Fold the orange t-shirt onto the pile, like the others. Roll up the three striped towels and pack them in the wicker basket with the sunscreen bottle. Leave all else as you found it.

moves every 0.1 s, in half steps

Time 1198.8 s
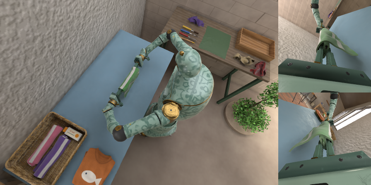C564 R516754425456507410468405508011e594703490 L492754375543507590526595480011e495703278

hold
hold
hold
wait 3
R488500508494500484500 L488500506492500484500
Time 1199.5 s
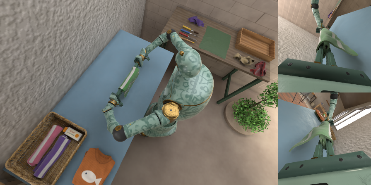C564 R516754425456507410468405508011e594703490 L492754375543507590526595480011e495703278

R474500514488502470500 L474500512484498470500
R468502516486504464500 L468500514480496468500
R470502516486504464500 L470500514480496468500
R472498516486504466500 L472500514482496468500
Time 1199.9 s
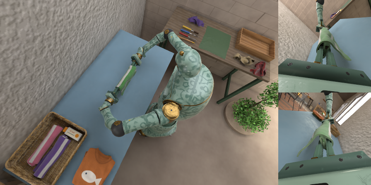C564 R509754429457509410444419519011e587701487 L485754379544509590550581468011e493701285

R472500516486504466500 L470500514482496466500
R470500514484504464500 L468500514482496466500
R474502514486504466500 L474502512482496470500
R488514508496502474500 L486514506482496482500
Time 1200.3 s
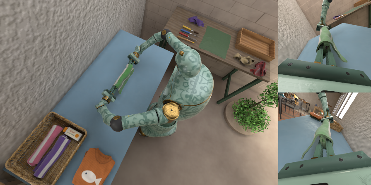C564 R503755432457511410426438527011e581699484 L479755382543511589567562460011e491701292

R500528500504502482500 L500528500482498492500
R506534498508502486500 L506534496484498496500
R510536496508502486500 L508534496484498498500
R520530492510502488500 L518532490484498500500
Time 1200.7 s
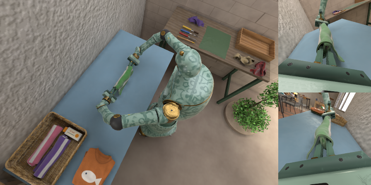C564 R504762431458521412420445525011e579699483 L480762381542520588570555454011e490701294

R530526486510500490500 L530528484486500502500
R536524484510500490500 L534524482488500502500
R536526484510500490500 L534526482486500502500
R536526484510500492500 L534526482486500502500
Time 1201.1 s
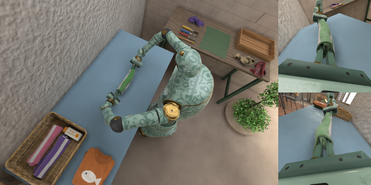C564 R512768427459530414417448522011e581697485 L488769378541530586569552449011e491699290

R534524484510500492500 L532524482488500502500
R532520486508500492500 L530520484488500502500
R528518488506500492500 L526518486490500502500
R524516488506500492500 L524516486490500500500
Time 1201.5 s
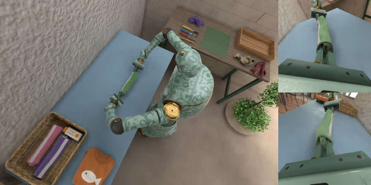C564 R517773425459536416415451520011e584697486 L493773375540536584568549446011e492697287

R524514490506500494500 L524516486490498500500
R526514490506500494500 L524516488492498502500
R526514490506502492500 L524514488492500502500
R524512490 L522512488492500500500
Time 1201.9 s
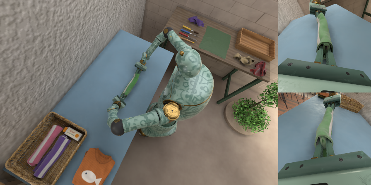C564 R523776422460542418413454519011e585696487 L499776372539541582569546444011e492696286

R522510490504500496500 L520508488494500500500
R522508490504498496500 L520508488494500502500
R520506492504498498500 L518508488
R512504496 L512504492
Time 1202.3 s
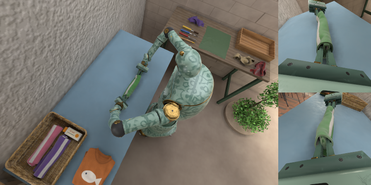C564 R527778420461545419412455517011e587697487 L503778370538544581569545443011e493696284

R506500498502500498500 L504500498498502500500
hold
L500500498498500500500
L502500498
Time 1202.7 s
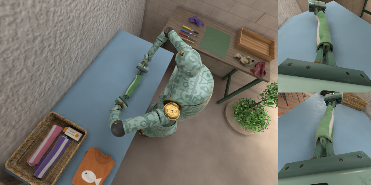C564 R528778420461546420412455517011e587696488 L503779370539545581568545442011e493696284

hold
R500500500500500500510
R500500500500500500506
R502498502
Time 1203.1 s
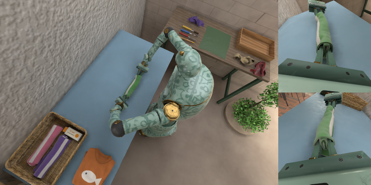C564 R527779420461545420412455517018e587697488 L503779370538545581568545442011e493696284

R506492510502496502500
R510488520504494508500
R512486524504496510500
R514486524504496510500
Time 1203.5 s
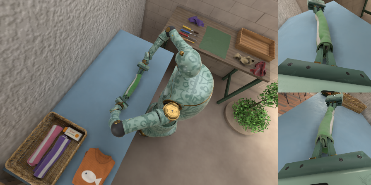C564 R529777423461545420414451514017e590694489 L503779370539545581568545442011e493696284

R514486524506494510500
R512484522506492510500
R508474514508488518500
R506466508512486524500
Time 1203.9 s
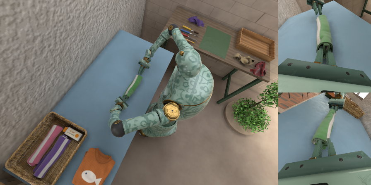C564 R532772428462546420420439504017e594691491 L503779370539545581568545442011e493696284

R504462508514484528500
R504462506514484530500
R504462506512484530500
R504464506514482532505
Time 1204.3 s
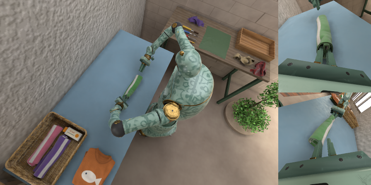C564 R532763430461545420437423487017e600687492 L503779370539545581568545442011e493696284

R502478504522472546500
R500492500532462562510e530528508
R500498498534460570500e540546510
R502498500534460572504e534544506
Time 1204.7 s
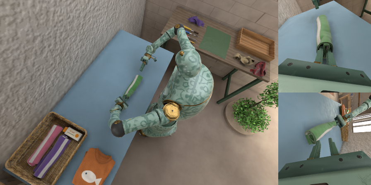C564 R532761430462546420478411460027e607691494 L503779370539545581568545442011e493696284

R502500502534460570500
R500500500534460570505
R500500500534460572500
R500498500534462570504
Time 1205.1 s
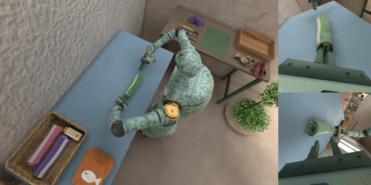C564 R532762430461546420547435440040e612697494 L503779370539545581568545442011e493696284

R500498500534460570500
R500500500534460572505
R502500500534460572500
R502498498534460570504
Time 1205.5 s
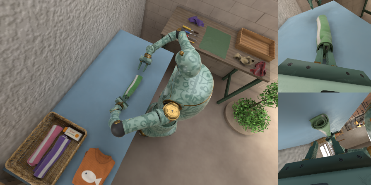C564 R533761430461545420587488451049e615701494 L503779370539545581568545442011e493696284

R500498498534460570500
R500500500534460572506
R502500500536460572500
R502498500536460574505
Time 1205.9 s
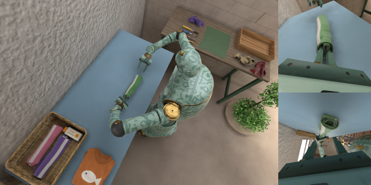C564 R533761430461545420587548485060e617705494 L503779370539545581568545442011e493696284

R500498500536458574500
R500500500536458574506
R500500498536458574500
R500500500536458576505
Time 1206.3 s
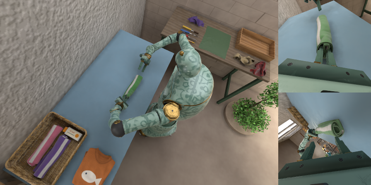C564 R532761430461545420545585527071e618708493 L503779370538545581568545442011e493696284

R500498500536458574500e502506498
R502498500536458574506
R502498498536456574500
R500500500536458574505
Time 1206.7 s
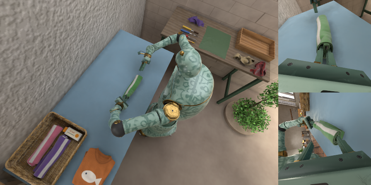C564 R533761430462545420489584553077e619710493 L503779370539545581568545442011e493696284

R500500500534458574500
R502500498536458574506
R500498498536458576500
R500500498534460568500
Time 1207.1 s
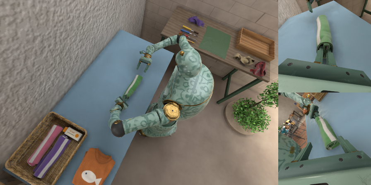C564 R533761430461545420431544558088e620713492 L503779370538545581568545442011e493696284

R496504488532470540500e482494502
R490508478530482510500
R488508474530490496500
R488508472530492494503
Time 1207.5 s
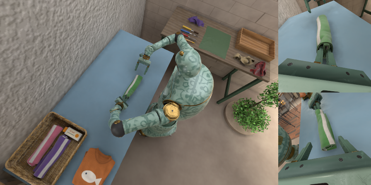C564 R531763426467558426417519552088e614711493 L503779370538545581568545442011e493696284

R490508474530492494500
R490508476530492494500
R488508476530492494500
R488508476532492494500
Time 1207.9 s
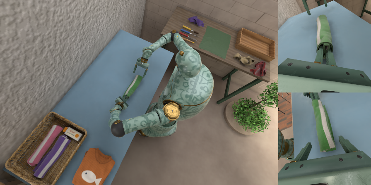C564 R528766420475577441414510549091e602706492 L503779370538545581568545442011e493696284

R488508476532490496500
R488506476530490496500
R490506476530492494500
R490506478528492494500
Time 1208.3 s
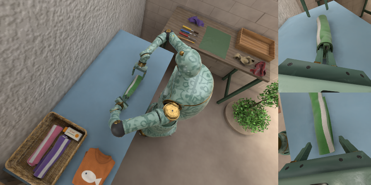C564 R525767414481589459410502545091e587702487 L503779370538545581568545442011e493696284

R492502488518494498500
hold
R502498500500500500500
hold
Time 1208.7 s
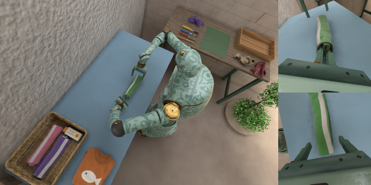C564 R524767413483591463410500543091e582700485 L503779370538545581568545442011e493696284

R502502498
R502516498
R504530496
R504536494
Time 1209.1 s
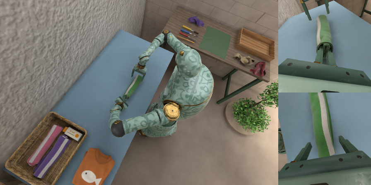C564 R525772413483591463410500543091e582702485 L503779370538545581568545442011e493696284

R504538494e494514494
R502536498
R500534498
R500534498
